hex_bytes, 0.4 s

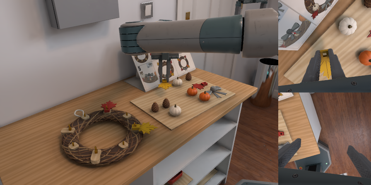R 554 296 1200, 0 100 0, 97 0 26, 128. L 104 502 1028, -1 100 0, 100 1 -1, 21. Base. Camera 576, -2 49 87, 100 5 0

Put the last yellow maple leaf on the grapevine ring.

7FB7FC7FD8008008000004E34E56657F97FAB8BFF3800800800
